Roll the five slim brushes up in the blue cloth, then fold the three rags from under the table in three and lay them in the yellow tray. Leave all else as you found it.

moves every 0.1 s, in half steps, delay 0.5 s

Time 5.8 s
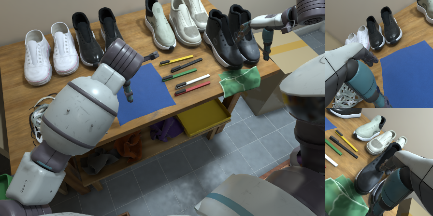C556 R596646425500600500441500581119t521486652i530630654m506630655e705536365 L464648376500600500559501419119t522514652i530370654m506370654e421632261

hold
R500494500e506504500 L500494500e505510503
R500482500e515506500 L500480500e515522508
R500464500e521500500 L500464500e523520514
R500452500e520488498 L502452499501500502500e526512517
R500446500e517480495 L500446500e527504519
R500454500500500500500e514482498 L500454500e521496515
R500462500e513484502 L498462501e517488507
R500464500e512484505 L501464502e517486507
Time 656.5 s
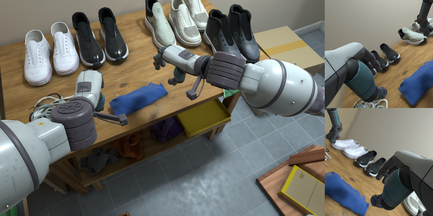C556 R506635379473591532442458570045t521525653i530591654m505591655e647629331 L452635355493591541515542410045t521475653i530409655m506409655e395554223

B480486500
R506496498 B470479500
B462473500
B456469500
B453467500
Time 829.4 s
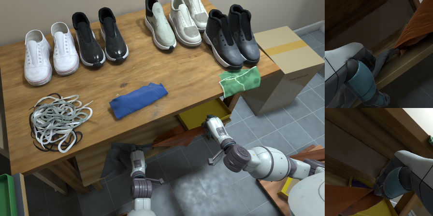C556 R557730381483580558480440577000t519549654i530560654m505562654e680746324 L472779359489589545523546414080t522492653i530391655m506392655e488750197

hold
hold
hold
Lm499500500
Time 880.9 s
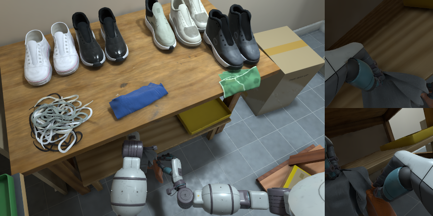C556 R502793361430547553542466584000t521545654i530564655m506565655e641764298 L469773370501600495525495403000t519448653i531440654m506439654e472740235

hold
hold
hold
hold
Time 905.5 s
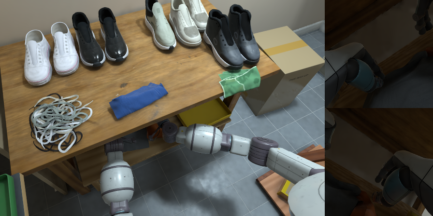C556 R483761431467567567470425559028t521534653i530582655m506582654e619732346 L437768411486582555521557421000t520449652i531435655m506436654e472736248

R554486450487498491500e567504509 L516480426491500498500t500512500i499488500m500489500
R556488450485496492500e565502508 L516480428491500498500t500505500i499494500m500495500
R553490449485496492500e562500506 L518486426493500496500i499499500
R553492449484498490500e556496506 L515488425493500496500e476484428
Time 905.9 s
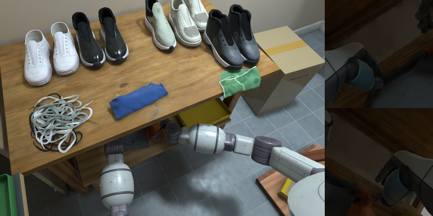C556 R488760426467570563468429562030t521533653i530583655m506584655e627733347 L439766404486583554521556420008t521456653i532428655m506428655e471738242

R550494443484498490500e550496506 L515492425491502497500e475480430
R548496444483498491500e545494505 L513492425489502497500e480480433
R547498442482498489500e543496504 L515496425489500497500e484480432
R548498444482498489500e540494503 L513496423491500497500
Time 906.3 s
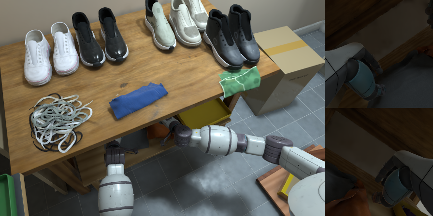C556 R498758416469577556464436568030t521533653i530583655m506583654e637733348 L442762391486586550522551417030t521468653i530416655m506417655e469738231

R547498442482498489500e538496501 L513498423491500497500
R547496446484498490500e534494500 L512496428491500497500
R537498458487498491500e525496501 L512498442491500497500
R524500470489500493500e515496502 L507498460
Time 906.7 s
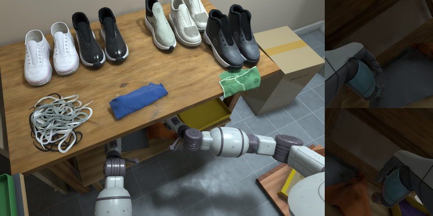C556 R509757404473585546459447574030t521533653i530583655m506583654e649733349 L444760374488589544522545414031t521468653i530416655m506417655e465735215

R512502484 L504502480
R505500494498500499500 L500502494
hold
hold
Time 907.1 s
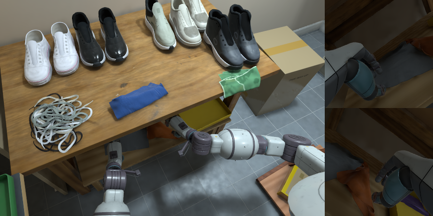C556 R519757391479591536454458578030t521533653i530583655m506583654e657732349 L447760358490592538523540411031t521468653i530416655m506417655e462730201

R489500499505494496500t500499500i500501500m500501500 L499504502t501499501i500502500m500502500
R480502497511488495500t500495500i500505500m500504500 L495506506t501499500m500501500
R474502495517482493500t500492500i500508500m500508500 L493510511502500501500t501493499i500506499m500503499
R470502497521478492500 L492512515507500502500t500499500i500501500m500501500
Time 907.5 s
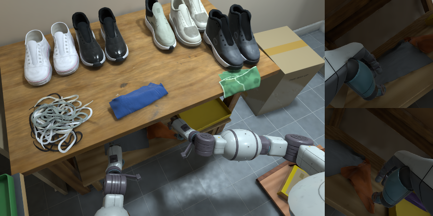C556 R521757388480592533453462580030t521533653i530583655m506583654e660732349 L448760354490592537524538411031t521468653i530416655m506417655e461728196

R465502496520476490500 L494516514507498502500t500496499i500503499m500502499
R465502496520476490500e483482520 L491516513505498503500t500501500i500498500m500500501
R465502496522476489500e485480519 L490514516505498503500
R465504496522476491500e484482517 L492512515507500502500t500502501
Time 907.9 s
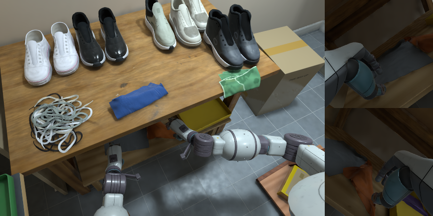C556 R518757388481591536447460575035t521530653i530586655m506586654e659731349 L447761355490592537524538411028t521467653i530418655m506418654e461728197

R463506496520476490500 L492514515507500502500
R462508499519478488500 L491516513504498501500
R459510502520480484500 L492514515506498500500
R457514502520480482500 L491514513507498502500
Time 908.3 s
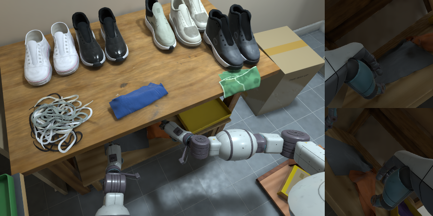C556 R511757387481586547432454558046t521525653i530591655m506591655e655728352 L445764358488591541524542413024t522464652i530420654m506419654e464731198

R453514504519480480500e454472520 L491514513505500503500
R456516505519482480500e452470521 L492514515505500503500
R456514507519482480500e451470519 L490514516507498502500
R456516507519482480500e452474514 L492514515506498500500
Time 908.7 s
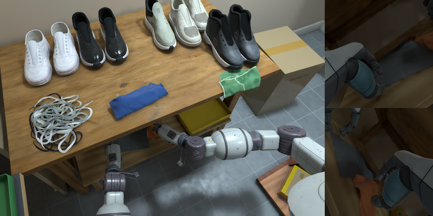C556 R502759388481579558418454536046t521525653i530591655m506591655e649724357 L443767362488588545524547415026t522465653i530419654m506419655e467735201

R454516506519482480500e450472513 L492512515505498503500
R457516504519482480500e452472512 L492514515505500503500
R466512504514486485500e461478510 L493516511504500501500
R476510505509490489500 L494514508
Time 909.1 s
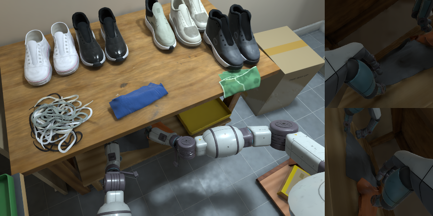C556 R492762389485573567408464518046t521525653i530591655m506591655e639718361 L442770366486586549524551417026t522465653i530419654m506419655e469738204

R488508502505494494500 L497514505t498506501
R496502501 Lt498507501
Lt498508501
Lt498509502
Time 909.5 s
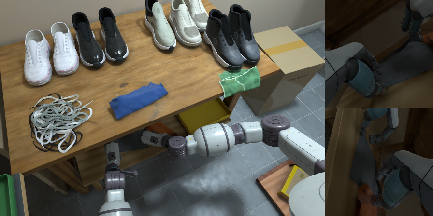C556 R484765391486566574403475503046t521525653i530591655m506591655e630714363 L440771368485584551524554419022t523462652i530419654m506419655e471739206

Lt498510502
Lt498511502
R498504501
Lt498512502
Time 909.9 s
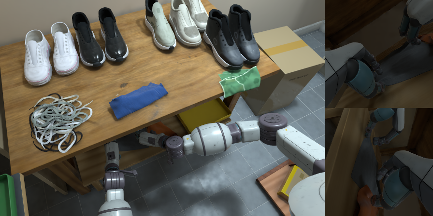C556 R482765391486564576402479499046t521525653i530591655m506591655e627712364 L440771369485584552524554419021t522460652i530419654m506419655e471740207

Lt498513503
hold
Lt497514503
Lt497514502
R501506502 L499506498t497515502
R500512500499500498500 L499490498t497516502
R498518501499498498500 L497482505
R498516499 L496488514
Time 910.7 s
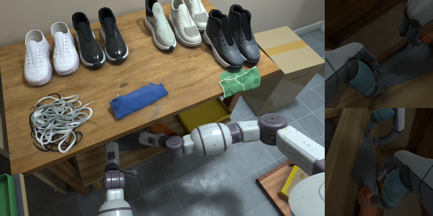C556 R482765391485564575402478499046t521525653i530591655m506591655e627712364 L440771369485584552524554420023t522462653i530419654m506419655e471740207

R500516500501498498500 L496496520t500502500
R499516498 L495500525t502492499
R499516498 L495500525t502490498
R499518498499498498500 L494500523t502491498
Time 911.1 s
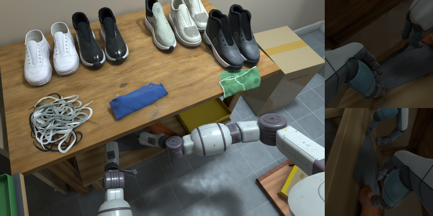C556 R482768391486564575402479499046t521525653i530591655m506591655e627712363 L439769370485584552524554419035t520474655i530419654m506419655e470739207

R498512501 L495498518t501495499
hold
R500502500 L501500502
hold
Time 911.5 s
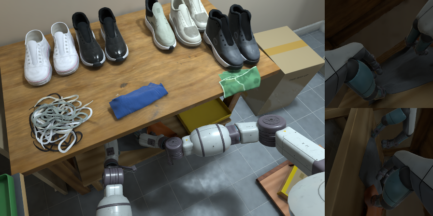C556 R482770391486564575402480498046t521525653i530591655m506591655e626713363 L438768374485584552524554419033t520473654i530419654m506419655e470739211

hold
Rt502499500
R502504499501498498500t501505500i500496500m500496500
R506506498502494493500t501506500i500494500m500495500
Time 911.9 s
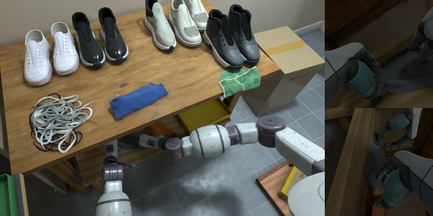C556 R482772391486564575402481497046t520525653i530591655m506591655e626714362 L438768377485584552524554419026t521466653i530419654m506419655e469739214

R506506500500494494500i500494500m500495500e502482512
R507502502t502505500i500494500m500495500
R507502502t502504500i500494500m500495500
R506502500t501504500i500494500m500495500
R506502500501502502500t501504500i500494500m500495500
R507502502t501504500i500494500m500495500
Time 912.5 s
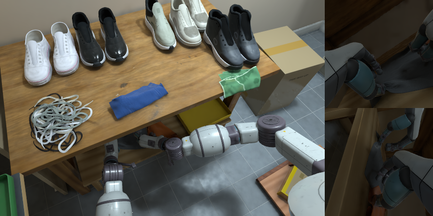C556 R483773391486564576401484495038t520529653i530587655m506587655e626712364 L438768377485584552524554419026t521466653i530419654m506419655e470739214

R507502502t501504500i500493500m500495500
R507502502499502502500t501504500i500492499m500495500
R506502500t500504500i500492499m500495500
R506502500499502502500t500504500i500492499m500495500
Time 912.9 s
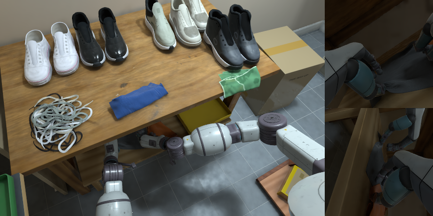C556 R484773391486564575401485494026t520534653i530580655m506581655e627712364 L438768377485584552524554419026t521466653i530419654m506419655e470739214

R506502500t500504500m500495500
R507502502501502502500t500504500i500493500m500495500
R507502502499504502500t500505500i500493500m500495500
R507504502499504502500t500505500i500492499m500495500
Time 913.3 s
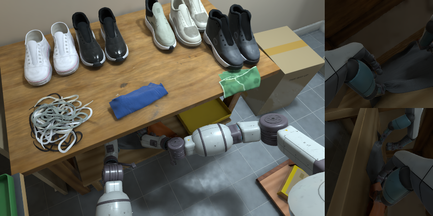C556 R485773391485564575402483496015t521539653i530573655m506575655e629713363 L438768377485584552524554419026t521466653i530419654m506419655e470739214

R507504502499504502500t500505500m500494500
R504502501t500505500m500494500
R502502501501502502500t500503499m500498499
Rt501509497i500491497m500497498
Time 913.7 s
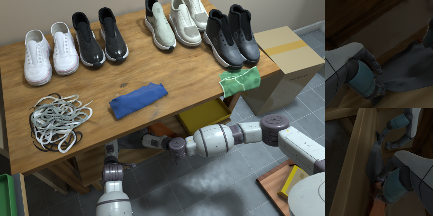C556 R486773391485564575402481497004t521543653i530568656m506569655e631714363 L438768377485584552524554419026t521466653i530419654m506419655e470739214

Rt502516495i499487496m500495497
Rt502520493i499485494m500494497
hold
hold
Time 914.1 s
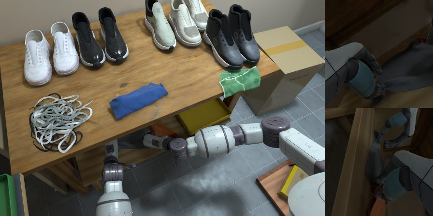C556 R487773391486564575402479499000t521545654i530565656m506563656e632715362 L438768377485584552524554419026t521466653i530419654m506419655e470739214

hold
hold
R500496500
R500486500
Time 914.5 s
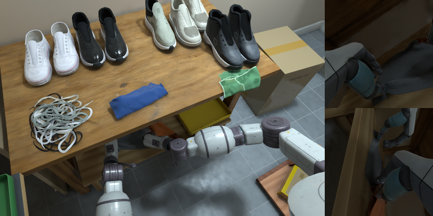C556 R487773391485564576402479499000t519545654i530561654m506562654e632716362 L438768377485584552524554419026t521466653i530419654m506419655e470739214

R501478502e501484510
R500474500e501482510
R500482500
hold
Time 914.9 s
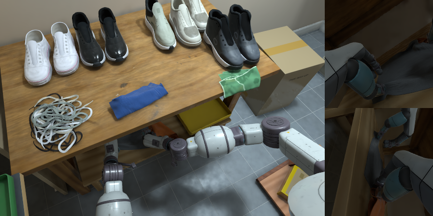C556 R487772391486564576402479499000t518546654i531559654m505562654e632716362 L438768377485584552524554419026t521466653i530419654m506419655e470739214

hold
hold
hold
hold
